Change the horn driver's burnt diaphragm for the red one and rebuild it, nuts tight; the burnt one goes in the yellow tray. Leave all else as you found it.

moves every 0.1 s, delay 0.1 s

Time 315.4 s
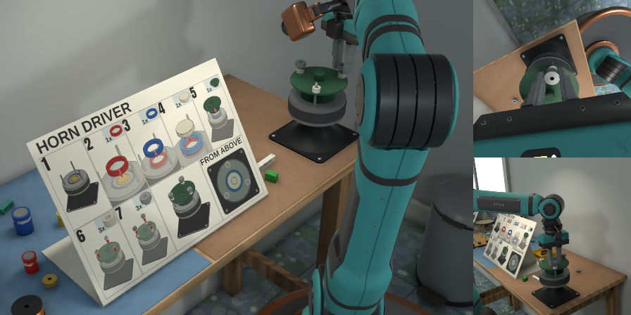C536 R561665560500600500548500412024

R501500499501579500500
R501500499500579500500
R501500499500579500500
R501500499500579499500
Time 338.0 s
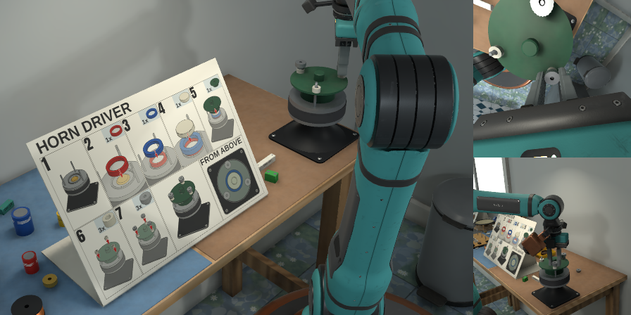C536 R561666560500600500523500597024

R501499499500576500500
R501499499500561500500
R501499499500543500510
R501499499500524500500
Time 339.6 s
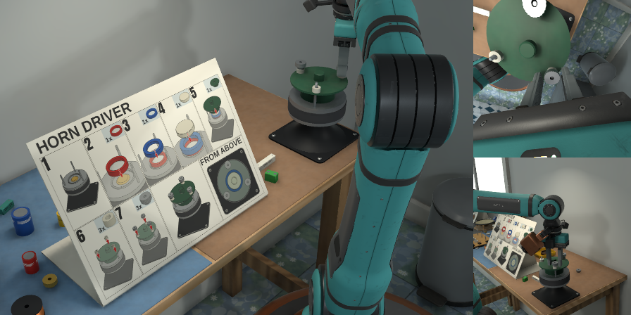C536 R561666560500600500502500600034

R501499499500426500500
R501499499500426500500
R501499499500426500500
R501499499500426500500
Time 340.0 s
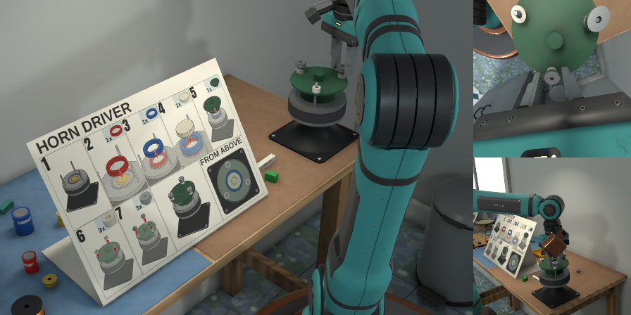C536 R562666560500600500430500572034

R500499499500426501500
R500499499500426501500
R500499499500426501500
R501499499500426501500
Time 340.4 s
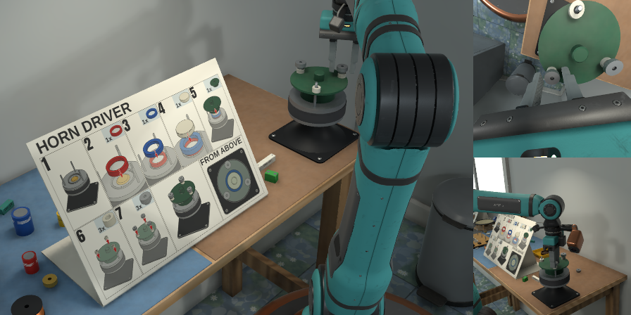C536 R561666560500600499401500511034

R501499499500425501500
R501499499500425501500
R501499499500426501500
R501499499500426500500
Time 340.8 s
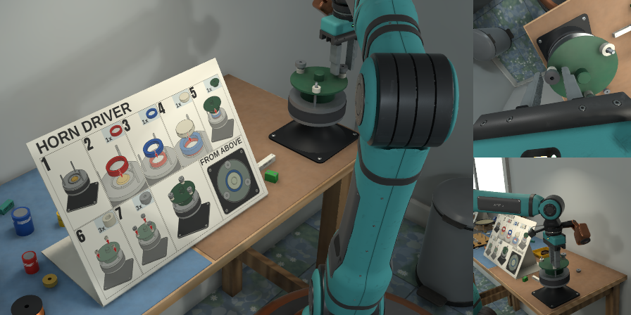C536 R561666560500600499423500436034

R501499499500429500500
R500499499500442500500
R500499499500459501500
R500499499500477501500
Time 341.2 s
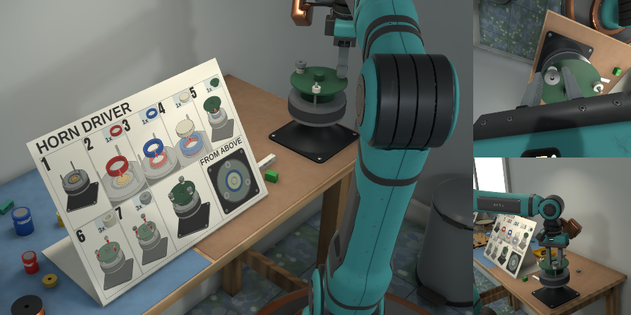C536 R562666560501600500487500401034

hold
hold
R501499499500499500479
hold
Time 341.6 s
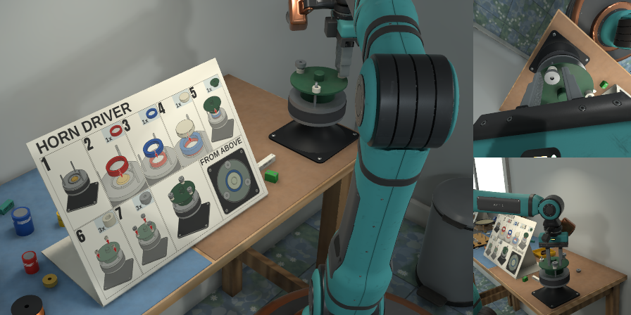C536 R561666560500600500508500400030

hold
hold
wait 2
R501499499500522500500
R501499499500544500500
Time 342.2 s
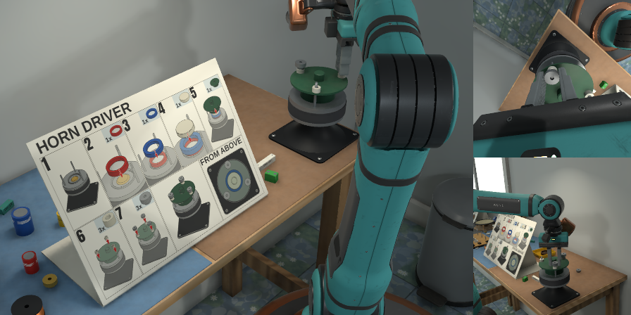C536 R561666560500600500507500400023

R501500499500563500500
R501500499500570500500
R501500499500573500500
R501500499500574500500
